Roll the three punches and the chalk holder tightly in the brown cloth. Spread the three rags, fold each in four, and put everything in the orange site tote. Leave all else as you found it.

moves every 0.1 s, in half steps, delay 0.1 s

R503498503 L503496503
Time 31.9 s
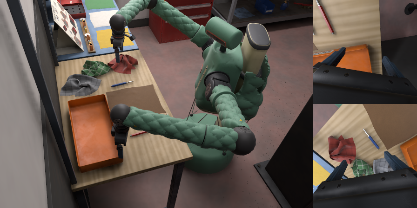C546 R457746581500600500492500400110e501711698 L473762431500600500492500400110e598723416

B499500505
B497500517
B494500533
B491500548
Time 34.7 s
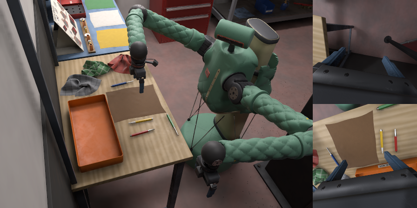C546 R487745518500600500530500405110e482709644 L559759386500600500530500405110e680720419

Re492494488 L503472503e488478495
Re492492488 L503470503e488474495
Re491490489 L502468504e488472495
Re491490489 L502466504e488470495
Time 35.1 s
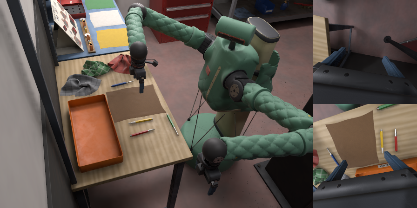C546 R487746518500600500530500405110e481707644 L559754386500600500530500405110e681715419

Re491488489 L501462501e487468496
Re491488489 L503462503e487466496
Re491486489 L503460503e487464496
Re491484489 L502458504e488462495
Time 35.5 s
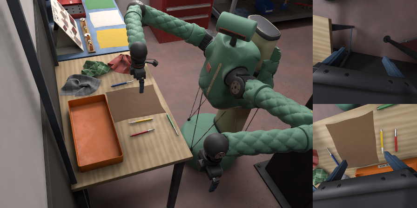C546 R487746518500600500530500405110e480703644 L559747386500600500530500405110e681708419

Re489484488 L502456504e487460494
Re489482488 L503454503e487458494
Re489484488 L503454503e487458496
Re492484488 L503452503e487458496
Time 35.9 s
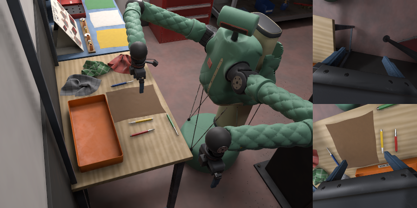C546 R487746518500600500530500405110e478698645 L559738386500600500530500405110e681700419

Re492484488 L502450504e486458495
Re491484486 L500448503e486456495
Re491484486 L501448501e486454495
Re491484486 L503448503e487454496
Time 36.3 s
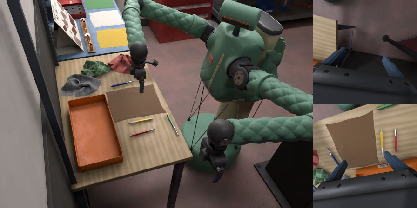C546 R487746518500600500530500405110e477693645 L559728386500600500530500405110e680691419

Re492484488 L503450503e487456496
Re492484488 L503452503e487456496
R500498503e491486486 L503454503e486456495
Re491484486 L502452504e486456495
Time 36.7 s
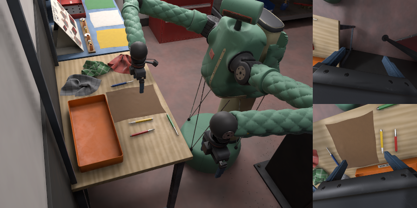C546 R487746518500600500530500405110e475688645 L559719385500600500530500405110e680681420

Re494484486 L502450504e486456495
Re494484486 L502454504e486458495
Re492486485 L503454503e486458495
Re492484485 L503454503e486456495
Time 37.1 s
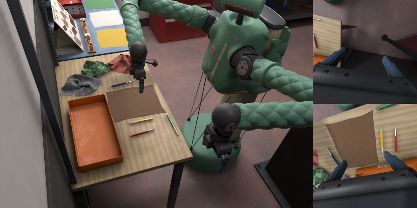C546 R487746518500600500530500405110e474684644 L559710386500600500530500405110e680672420

Re492484485 L503450503e486454495
Re492484485 L503450505e486454495
Re493484483 L502450504e486454495
Re495484485 L503452503e486454495
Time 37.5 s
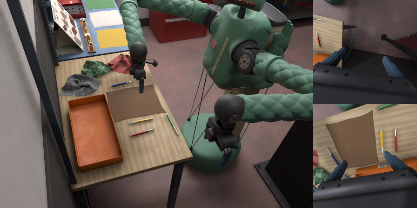C546 R487746518500600500530500405110e472679644 L559700386500600500530500405110e681663420

Re495484485 L503454503e486454495
R503496503e495486485 L503454503e486456495
Re495486485 L502454504e486456495
Re495486485 L503456505e486458495
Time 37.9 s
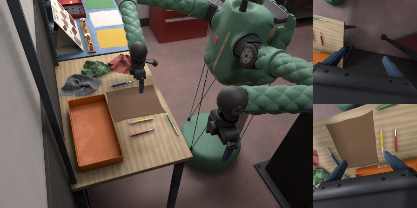C546 R487746518500600500530500405110e471674643 L559691385500600500530500405110e681654420

Re496486483 L503460505e486460495
Re496488483 L503462503e484462494
Re496488483 L503462503e484462494
Re498490485 L503466503e484468494
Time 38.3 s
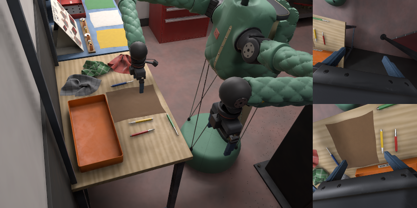C546 R487746518500600500530500405110e470670642 L559684385500600500530500405110e681645420

Re498492485 L502466504e484470494
Re498496485 L503470505e484474494
Re498496485 L503470505e486474495
Re499498486 L503474503e483478495
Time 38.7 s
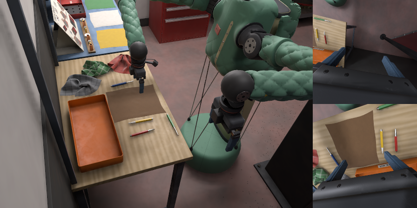C546 R487746518500600500530500405110e470666642 L559678385500600500530500405110e681639419

Re499498486 L503476503e483480495
L502480504e483484495
R501494501e499500486 L503482505e484486494
L504486504e483486495
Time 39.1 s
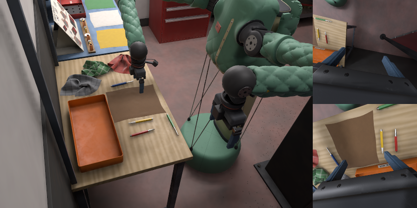C546 R487746518500600500530500405110e469665641 L559674385500600500530500405110e681635419

L503488503e486492495
L502492504e483496495
hold
hold
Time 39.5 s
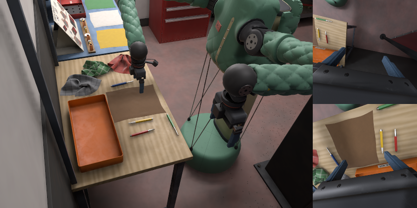C546 R487746518500600500530500405110e469664641 L559673385500600500530500405110e681634419

R498500511500500500460 L504494504
R491506522500500500460
R480518541500498500460
R466528558500496500460
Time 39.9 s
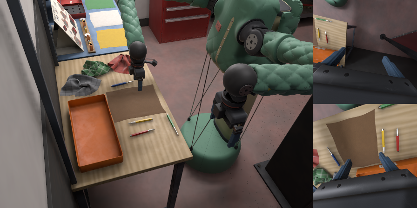C546 R485747521500600500530500405071e469664643 L559673385500600500530500405110e681634420

R459536573500496500500
R456538579499496501500e496524561
R455540580499496501500e499524558
R453542582500496500500e500526559
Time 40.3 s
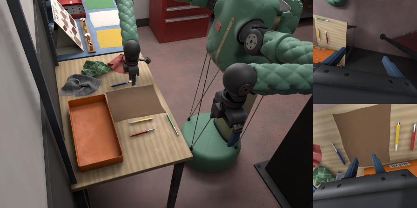C546 R476755536500600500533500406040e468668656 L559672386500600500530500405110e681633420

R456542579500496500500e502530561
R456540579500496500500e503528559
R456542579500496500500e506528556
R455540578500496500500e507526555
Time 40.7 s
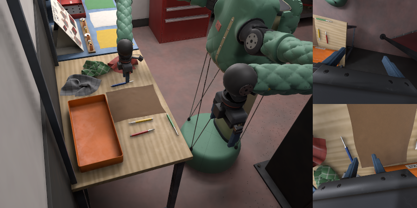C546 R467764552500600500536500407040e469673672 L559672385500600500530500405110e681633419

R455540578500496500500e509526553
R461532567500496500500
R474526550
R486512528
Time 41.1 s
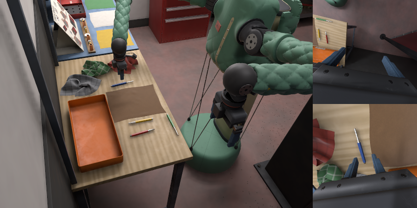C546 R458773566500600500539500408040e471677685 L559672386500600500530500405110e681634419

hold
hold
R501496501
hold
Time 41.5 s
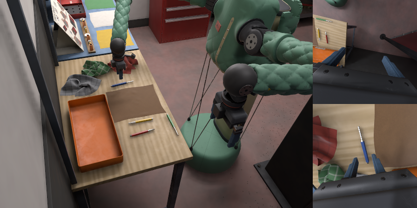C546 R457774568500600500539500408040e472678688 L559673385500600500530500405110e681634419

hold
hold
R503496505
R503494505
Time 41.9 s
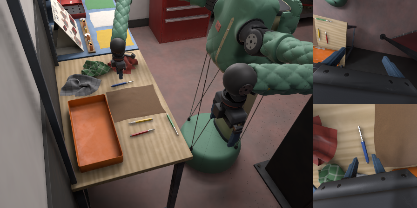C546 R456774568500600500539500408040e472678688 L559672386500600500530500405110e681634419

hold
hold
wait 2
L503500503
L506504503
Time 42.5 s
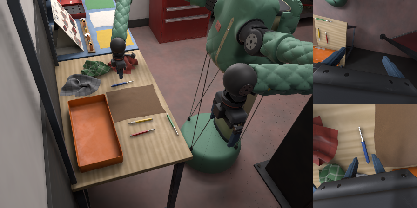C546 R457774569500600500539500408040e472678688 L559673385500600500530500405110e681634419

L506512503500502500500
L509520502
L511528502501502499500
L511532502503504500500
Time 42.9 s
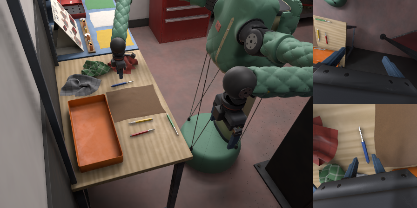C546 R457774569500600500539500408040e472678688 L560676385500600500530500404110e682636419

L511540502503504500500
L512548505501506499500
L512554508501506499500
L511560512503508500500
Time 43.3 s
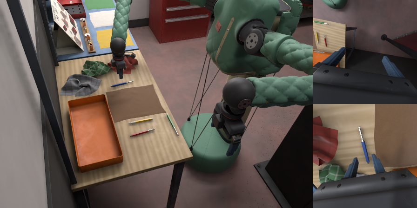C546 R457774569500600500539500408040e472678688 L562685385501600502527502404110e684641418

L508566515504510498500e493550481
L505572518504510498500e489562477
L501576523504512498500e485568475
L497578527503514500500e486572477
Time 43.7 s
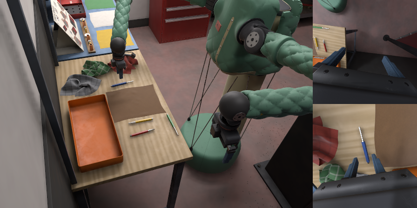C546 R457773569500600500539500408040e472678688 L563699387502600505521504402110e685648416

L493582534503516500500e483574477
L489584542503516500500e480578477
L486582549504518498500e476586476
L479582554506520500500e466588475
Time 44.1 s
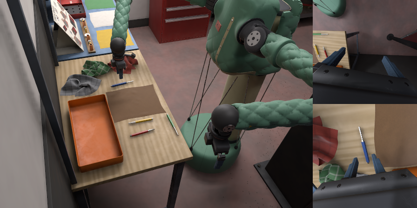C546 R457774569500600500539500408040e472678688 L561717393503600507510507401110e685659413

L475584561504522501500e462588477
L472582567504524501500e462580479
L469576574503526503500e456574480
L468574581503526503500e448574480
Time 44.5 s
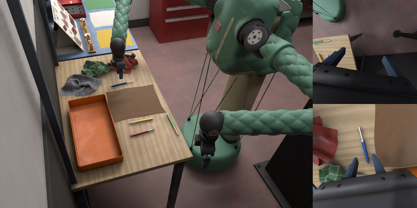C546 R457774569500600500539500408040e472678688 L556735405504599510494510401110e680672410

L465568584503528503500e445574483
L464564588503530503500e442572483
L464558591502530504500e438562485
L463554595500530503500
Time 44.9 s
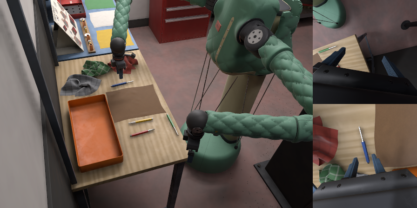C546 R457774569500600500539500408040e472678688 L548750422505599511474512404110e672684407

L464546594500530503500e431546487
L467544597502532504500e429536490
L466536604500536506500e422530491
L465538617499540507500e413528492
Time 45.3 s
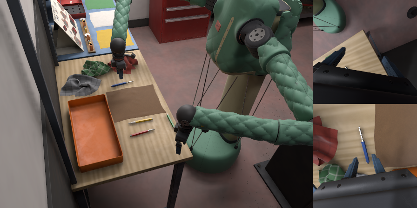C546 R457774569500600500539500408040e472678688 L541761438505599511456512411110e662693405

L473532602497534506500e420528496
L481524590499530504500e430522497
L486518581499530504500e431514499
L490514577497530503500e435508498
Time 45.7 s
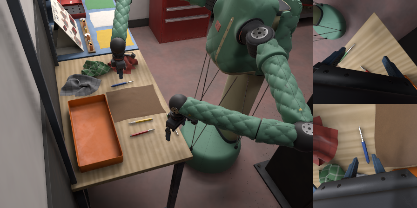C546 R456774569500600500539500408040e472678688 L535768460504600508434509425110e647697404

L491512573497528503500e433502499
L492512571496526504500e435502501
L496508564496524504500e442500502
L500506557497524503500e448496501
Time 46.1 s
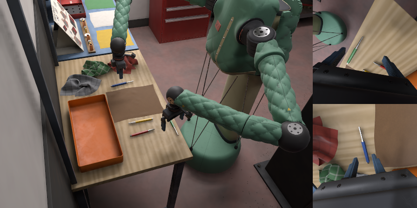C546 R457774569500600500539500408040e472678688 L533772476503600505420505440110e635697404

L501504550497522503500e448494504
L502504545497520503500e449494506
L504502541497516503500e455494505
L503502535499516501500e461498505
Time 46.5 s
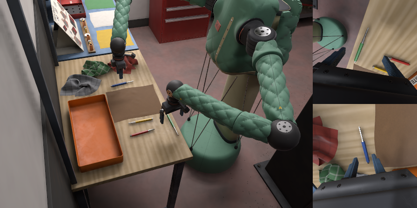C546 R457774569500600500539500408040e472678688 L532773486501600502411502454110e626696404

L503500527497514500500e465494503
L506500524497512500500e466494505
L504498520499508501500e475498504
L505500515499506501500e482500502
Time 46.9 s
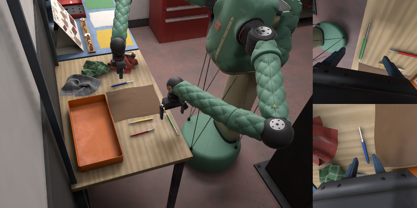C546 R457774569500600500539500408040e472678688 L533774492500600501407501463110e620694405

L503498511e482496502
Le483498504
hold
hold
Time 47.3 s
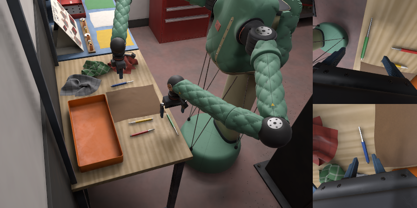C546 R457774569500600500539500408040e472677688 L533774494500600500406500466110e619693405

hold
hold
hold
L502494504
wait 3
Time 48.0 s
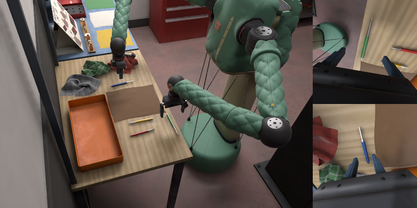C546 R457774569500600500539500408040e472677688 L533774494500600500406500466110e619693405

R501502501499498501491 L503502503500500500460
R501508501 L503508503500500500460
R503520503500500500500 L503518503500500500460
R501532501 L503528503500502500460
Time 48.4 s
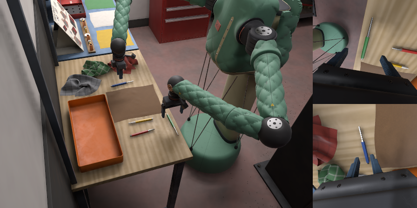C546 R457775569500600500539500408031e472678688 L534776494500600500406500466085e619693405

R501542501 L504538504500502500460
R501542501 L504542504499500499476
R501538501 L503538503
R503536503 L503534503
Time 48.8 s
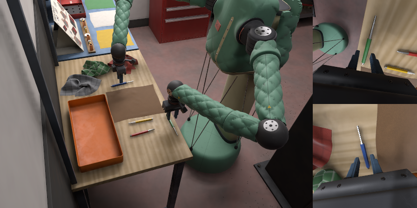C546 R457784568500600500539500408031e471683686 L534784494501600500406501466032e617697405

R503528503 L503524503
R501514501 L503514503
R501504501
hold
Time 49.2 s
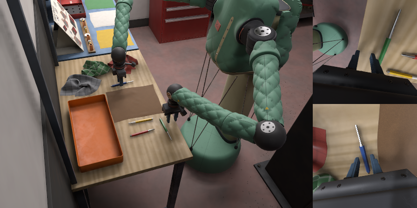C546 R457789568500600500539500408031e471686685 L534789494501600500406501466032e617699406

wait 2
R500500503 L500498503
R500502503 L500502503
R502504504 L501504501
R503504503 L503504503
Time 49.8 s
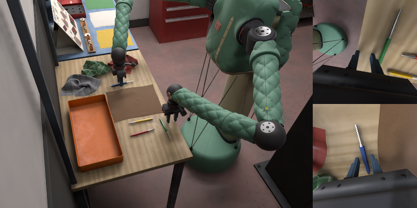C546 R457790568500600500539500408031e471687685 L534789494501600500406501466032e616699406

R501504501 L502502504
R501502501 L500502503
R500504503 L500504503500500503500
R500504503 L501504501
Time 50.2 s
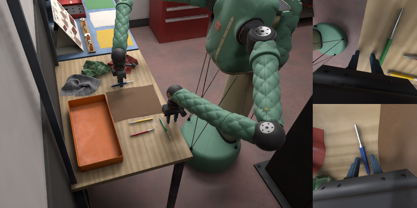C546 R457791568500600500539500408031e471687685 L534791494501600500406501466032e616700406

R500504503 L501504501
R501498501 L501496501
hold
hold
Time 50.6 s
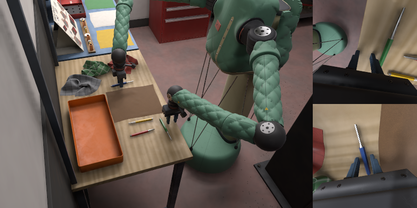C546 R457792568500600500539500408031e471688685 L534791494500600500406500466032e617700406

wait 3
L501494501
L501488501
R501496501 L500476500
L497470500
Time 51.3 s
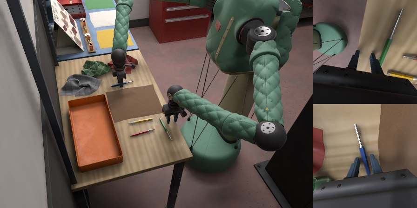C546 R457792568500600500539500408031e471688685 L534790494499600500406500466032e617700406

L493470496
R502496504 L487478491
L481486483500498500500
L476494481
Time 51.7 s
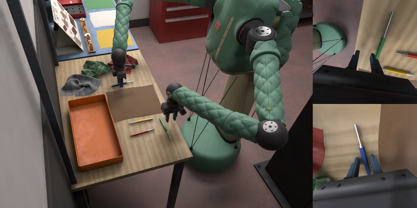C546 R457791568500600500539500408031e471688685 L532785492499600500406499466032e618698405

R501496501 L473498479499498499500
R501494501 L473498479499498499500
L478502483500498500500
L482508487500498500500
